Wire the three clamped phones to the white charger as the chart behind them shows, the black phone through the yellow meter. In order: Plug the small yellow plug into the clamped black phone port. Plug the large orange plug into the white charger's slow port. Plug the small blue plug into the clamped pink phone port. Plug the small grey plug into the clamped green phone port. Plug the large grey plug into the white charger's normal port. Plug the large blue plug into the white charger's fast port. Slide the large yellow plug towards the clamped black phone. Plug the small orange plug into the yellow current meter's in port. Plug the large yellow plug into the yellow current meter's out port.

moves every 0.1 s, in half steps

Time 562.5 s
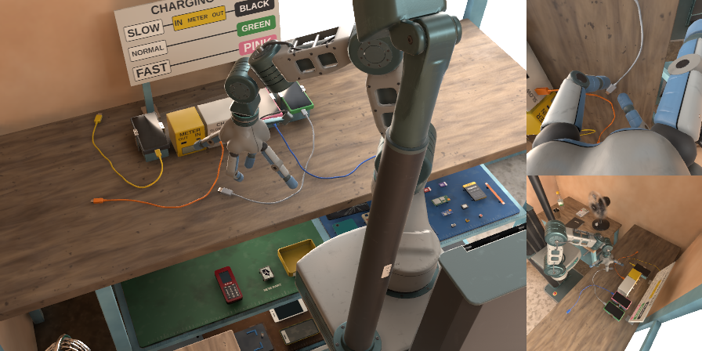C548 R490762494498600500457499410026t500478657i624500638m500522657r376500638e551660476

R479526506500490496500
R488520496
hold
hold
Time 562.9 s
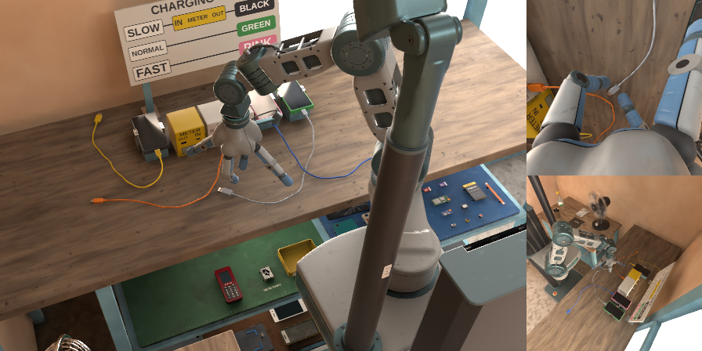C548 R487766495500600500461500408026t500478657i624500638m500522657r376500638e546662477

hold
hold
R492510497
R484524493e482512503
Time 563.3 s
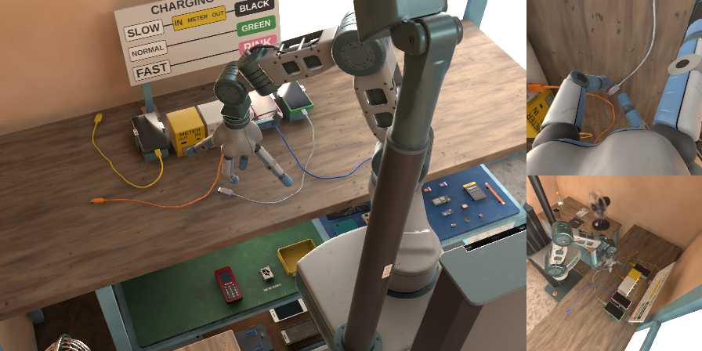C548 R487766495500600500461500408026t500478657i624500638m500522657r376500638e545662477

R477532490e474518504
R477534490
R477534490
R478534489
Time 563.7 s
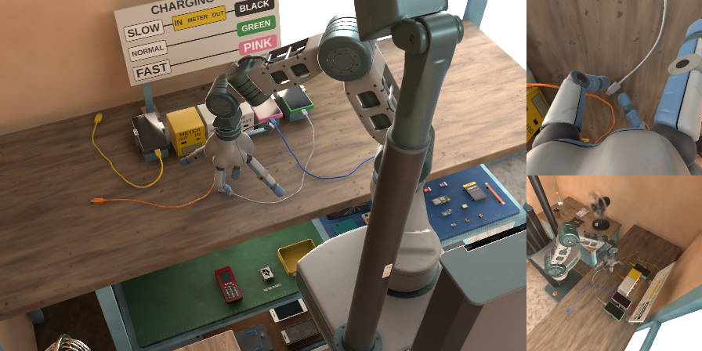C548 R482774492500600500461500408026t500478657i624500638m500522657r376500638e539666478

R487530494
R495522498
R497512499
hold
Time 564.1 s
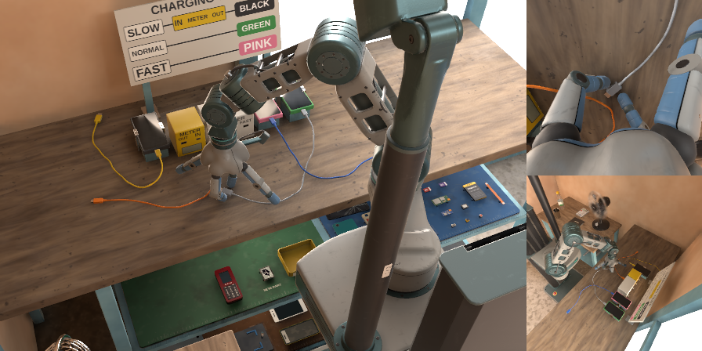C548 R480778492500600500461500408025t500478657i624500638m500522657r376500638e535668478

hold
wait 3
R500500500t500504500m500496500
hold
Rt500505500m500495500
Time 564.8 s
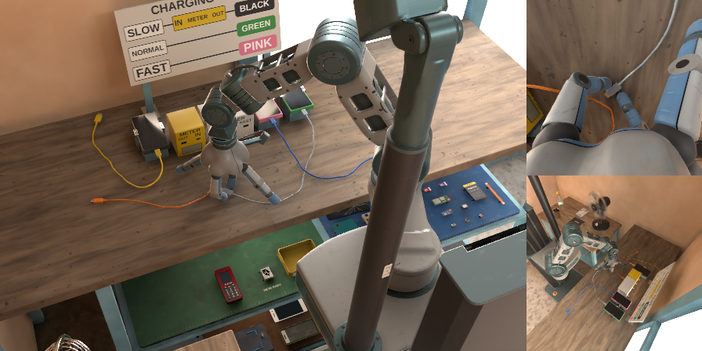C548 R480778492500600500461500408019t500481657i624500638m500519657r376500638e535668478

Rt500505500m500495500
Rt500505500m500495500
Rt500505500m500495500
Rt500501499m500498499
Ri498500502m500498498r502500502
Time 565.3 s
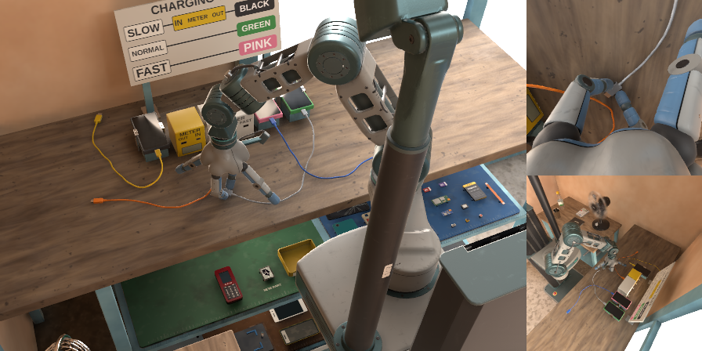C548 R480778492500600500461500408012t500485658i624500638m500516658r376500638e535668478

Ri497500503r503500502
Rr503500503
Rt500502499i498500502m500497499r503500502
Rr504500503
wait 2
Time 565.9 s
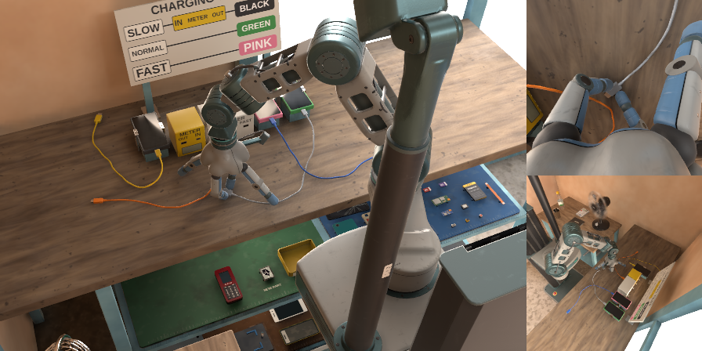C548 R480778491500600500461500408012t500484657i621500641m500516657r382500643e535668478

R503484501t500503499i499500501m500496498r502500502
R504468505501502502500i498500502r503500503
R515456522504504509500i497500502m500495498r504500503
R528454543506504515500
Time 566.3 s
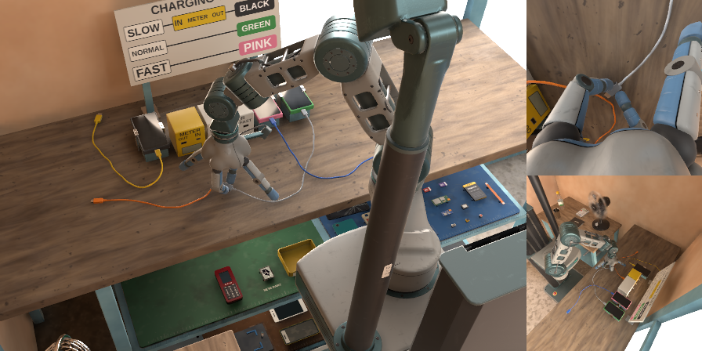C548 R481773493497600501460500408012t500485657i619500643m500516657r385500645e540666477

R536454559507504519500i498500502r501500501
R538458564509506518500i495500504r502500501
R537464567509504518500
R538466569509502518500i498500501r501500500
